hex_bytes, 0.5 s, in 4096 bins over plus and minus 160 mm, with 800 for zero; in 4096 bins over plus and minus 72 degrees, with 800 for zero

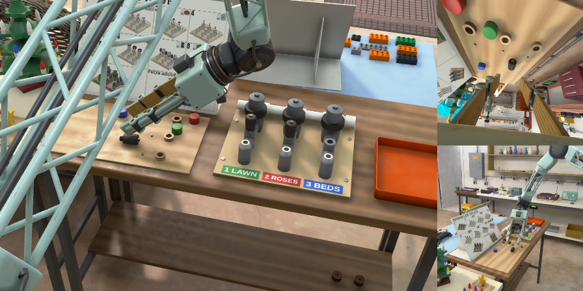R -180 774 1045, -79 61 5, -7 0 -100, 62. Base. Camera 1662, 2 63 77, 100 -3 0

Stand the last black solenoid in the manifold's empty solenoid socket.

81580C8117FB7FD802A5C800800800
